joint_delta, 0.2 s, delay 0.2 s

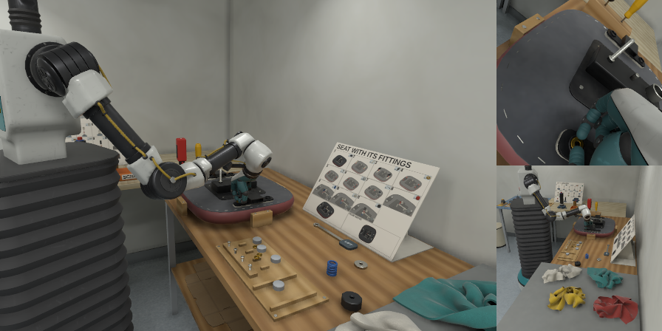R joints 25 20 83 53 -92 -64, 499 -266 53, 0 0 -100, 38 92 0, 3, tips 18 33 107, 19 57 108, 6 45 62, -10 42 56, -22 41 51. Torso joints 399. Base. Camera -288 -965 473, 74 62 -26, 65 -76 2

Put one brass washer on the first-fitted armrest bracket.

R500500499499501499511t500491501i499509500m500499503r500499502l500500500 B500500500
